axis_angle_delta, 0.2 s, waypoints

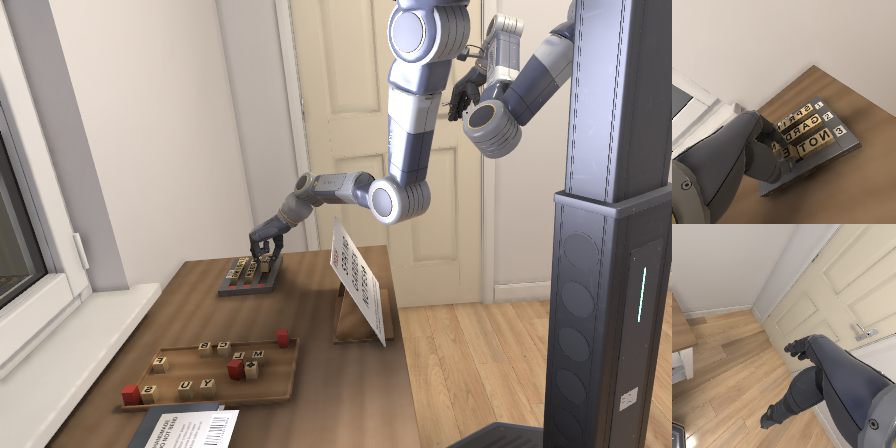R 422 -165 335, 0 0 -100, 100 0 0, 96, tips 15 -12 123, 21 106 124, 4 106 125, -13 107 122, -28 104 102. L 535 409 48, 8 14 -99, -47 -87 -16, 6, tips 15 -33 124, 16 -63 125, 6 -45 63, -10 -42 56, -22 -42 51. Base. Camera -587 724 550, 85 -40 -34, -46 -88 -10

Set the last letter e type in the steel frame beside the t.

right position: 0.0 0.0 0.0; rotation: 0.62 -0.78 0.00 0.1
left position: 0.0 0.0 -0.4; gripper: 0.0; thumb: 0.2 -1.3 -0.4; index: 0.2 1.3 -0.5; middle: 0.0 0.0 0.0; ring: 0.0 0.0 0.0; little: 0.0 0.0 0.0
base: 0.0 0.0 0.0
